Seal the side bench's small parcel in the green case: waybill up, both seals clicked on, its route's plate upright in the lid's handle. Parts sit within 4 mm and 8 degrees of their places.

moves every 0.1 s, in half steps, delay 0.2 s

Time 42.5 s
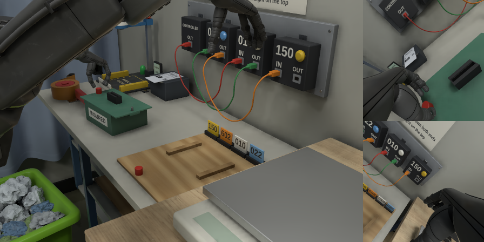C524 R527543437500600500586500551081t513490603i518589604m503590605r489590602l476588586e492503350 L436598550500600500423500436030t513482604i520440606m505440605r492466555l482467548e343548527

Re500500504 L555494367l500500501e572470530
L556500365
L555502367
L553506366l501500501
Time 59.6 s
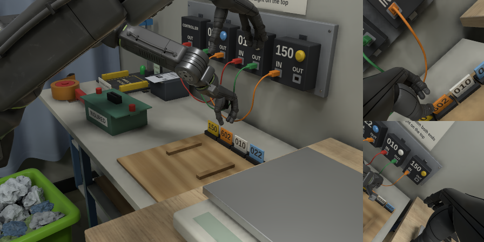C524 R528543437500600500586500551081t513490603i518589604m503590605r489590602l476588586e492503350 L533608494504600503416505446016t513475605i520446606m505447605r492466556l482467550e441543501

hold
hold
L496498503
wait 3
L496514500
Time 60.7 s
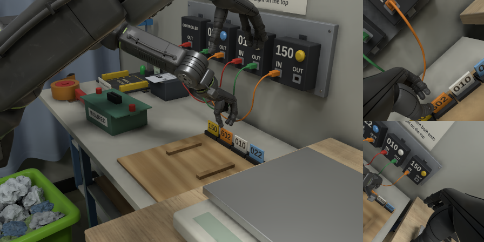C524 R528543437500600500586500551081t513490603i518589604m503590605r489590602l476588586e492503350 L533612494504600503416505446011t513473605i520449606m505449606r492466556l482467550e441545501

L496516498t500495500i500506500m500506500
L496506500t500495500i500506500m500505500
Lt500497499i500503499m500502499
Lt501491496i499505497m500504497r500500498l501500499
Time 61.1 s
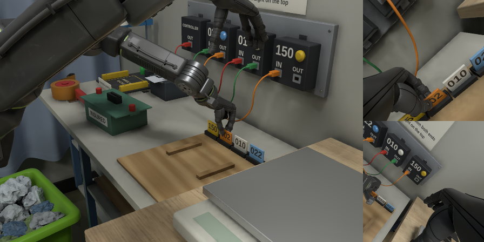C524 R528543437500600500586500551081t513490603i518589604m503590605r489590602l476588586e492503350 L533616494504600503416505446001t513469605i520455606m505455606r492466556l482467550e442548501

Lt502485494i498505497m499506496l501500498
Lt502483493i498505497r500500497
Li499505497l501500498
L497484501i499505497r500500498l501500498
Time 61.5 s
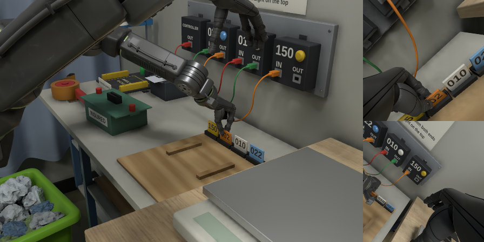C524 R528543437500600500586500551081t513490603i518589604m503590605r489590602l476588586e492503350 L533616494504600503416505446000t513469604i519457606m505456605r492466554l482467549e442548501

L497458501t502485494i499505497r500500498l500500498
L492432503e490458511
L481414507i499505497r500500498l500500498e482444520
L461408517e467440537
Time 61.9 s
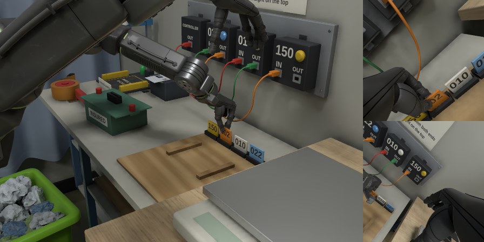C524 R528543437500600500586500551081t513490603i518589604m503590605r489590602l476588586e492503350 L533611494504600503416505446000t512469604i520458605m505456605r492466551l482467546e441545502

L433412532i499504497r500500498l500499498e444438557
L410422545498498499500e422438571
L392436555498496499500
L383448559499494502500i498506497r500499499l500499499
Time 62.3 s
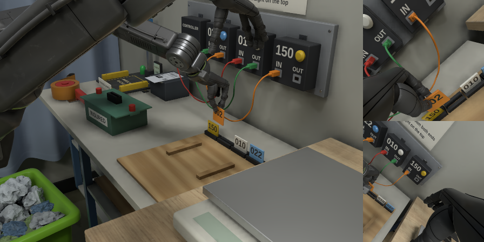C524 R528543437500600500586500551081t513490603i518589604m503590605r489590602l476588586e492503350 L524597499505600503416506446000t512468604i521456605m505456605r492466549l482466544e432534511

L379458562499494502500
L379464562499494502500
L377470563499492502500e383484555
L375476562499492502500r500499499e380488547
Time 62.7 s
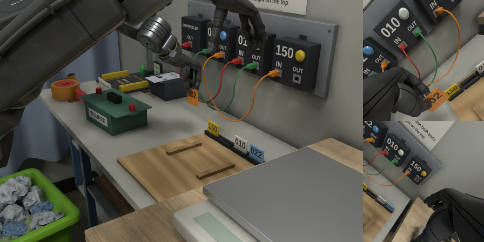C524 R528543437500600500586500551081t513490603i518589604m503590605r489590602l476588586e492503350 L505589509505600503418506443000t512467604i520456605m505455605r492465548l482465543e414528523

L374480564499492502500e375496540
L375484562499494502500e374510533
L374490564499494502500e368520526
L374494564501494503500e365528518
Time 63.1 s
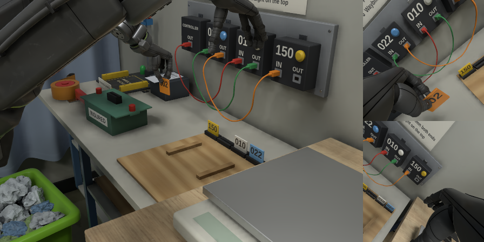C524 R528543437500600500586500551081t513490603i518589604m503590605r489590602l476588586e492503350 L484585520505600503420506440000t512467604i520456605m505455605r492465547l482465543e393527531

L374500564501494503500e365538509
L375508562e363548499
L378518561
L393528553
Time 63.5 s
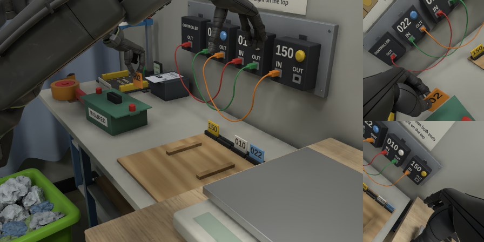C524 R528543437500600500586500551081t513490603i518589604m503590605r489590602l476588586e492503350 L463584532505600503422506437000t512467604i520456605m505455605r492465547l482465543e369533533

L419538539
L451536523
L478524509
hold
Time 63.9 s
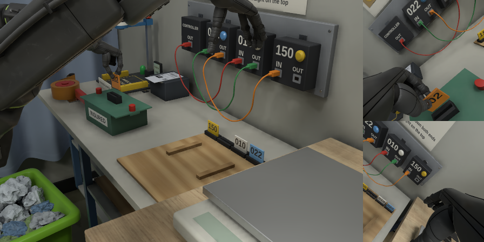C524 R527543437500600500586500551081t513490603i518589604m503590605r489590602l476588586e492503350 L448590540504600503422505437000t512467604i520456605m505455605r492465547l482465543e353542531

hold
hold
hold
hold
hold
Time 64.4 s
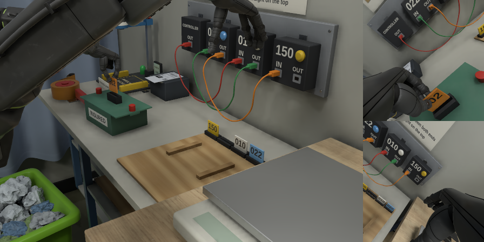C524 R528543437500600500586500551081t513490603i518589604m503590605r489590602l476588586e492503350 L448591540504600503422505437000t512467604i520456605m505455605r492465547l482465543e352543530

L500498496
hold
L500498496
Li497508497r499499499
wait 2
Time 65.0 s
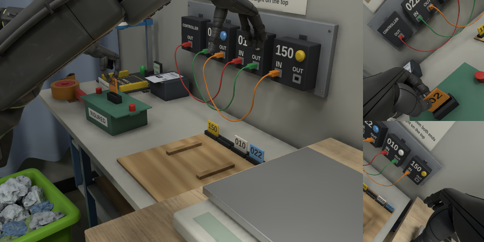C524 R528543437500600500586500551081t513490603i518589604m503590605r489590602l476588586e492503350 L448591540504600503422505437000t512467604i520456605m505455605r492464547l482465543e352543531

L499500497502500501500
L501500498505498503500
L502504496507498503500
L501508498
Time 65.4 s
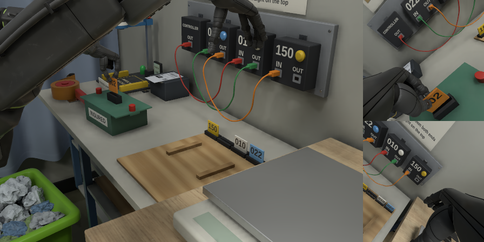C524 R528543437500600500586500551081t513490603i518589604m503590605r489590602l476588586e492503350 L448592540503600504423505437000t512467604i519456605m504456605r491464547l482465543e352542531

L499510497
L498512499
L499512497
L499512497
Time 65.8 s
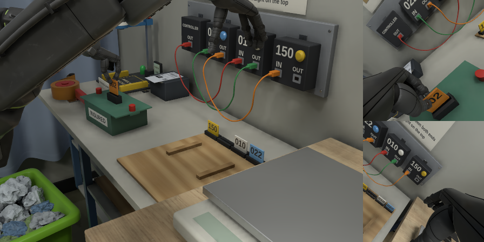C524 R528543437500600500586500551081t513490603i518589604m503590605r489590602l476588586e492503350 L448593540502600506423506437000t512467604i519456605m504456605r491464547l482465543e354542531

L499512497
L498512499
L498512499
L499512497
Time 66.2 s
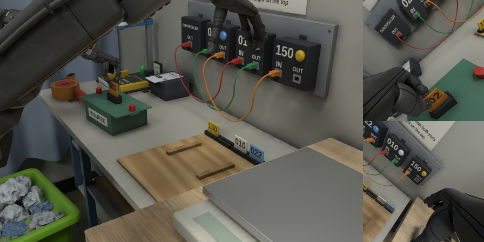C524 R528543437500600500586500551081t513490603i518589604m503590605r489590602l476588586e492503350 L448596540502600506423506437000t512467604i519456605m504455605r491464547l482465543e354543531

L499510497
hold
hold
hold
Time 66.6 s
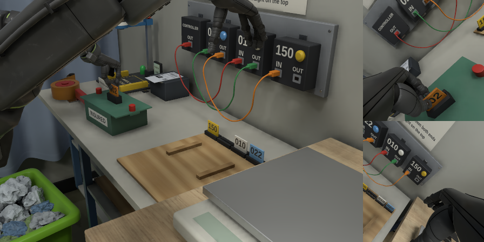C524 R528543437500600500586500551081t513490603i518589604m503590605r489590602l476588586e492503350 L448598540502600506423506437000t512467604i519456605m504456605r491464547l482465543e354543531

L499500497t501493498i500504499m500503499
L499502497t501500500i500501500m500501500
Lt500501500i500499500m500499500
Lt500501500i500498500m500498500
Lt500502500i500497500m500497500
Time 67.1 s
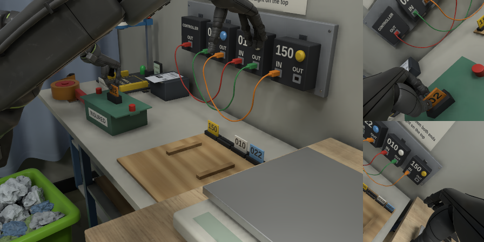C524 R528543437500600500586500551081t513490603i518589604m503590605r489590602l476588586e492503350 L448598540502600506423506437002t512469604i519455606m505455605r491464547l482465543e354543531

Lt500502500i499497500m500497500
Lt500505500i500494500m500494500r500501503l500500501
Lt500503500l500502505
Lr500502506l500501503
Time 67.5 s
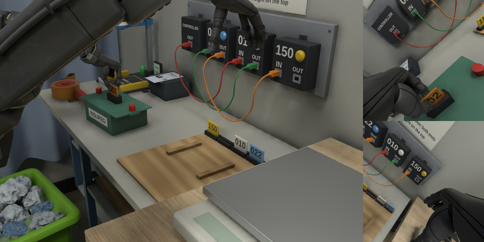C524 R528543437500600500586500551081t513490603i518589604m503590605r489590602l476588586e492503350 L448598540502600506423506437009t512472604i519451606m505451605r491464547l482465543e354543531

L498486499t500504500i501496500m501496500r500500503
L498466499t500509501i501491500m501491500r500500503l501500501
L498440499t500513501i500488500m500488500
L499420497t501510500r500500502l500500501
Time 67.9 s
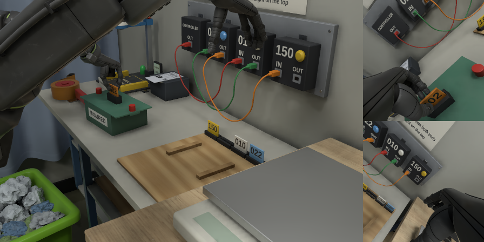C524 R528543437500600500586500551081t513490603i518589604m503590605r489590602l476588586e492503350 L448596540502600506423506437021t512477604i520444606m505444605r491465552l482466547e354543531

L499408497m500495500l500500501
L499402497r500500501l500500501
L499406497t500501500l500500501
L499418497r500501501l500500501
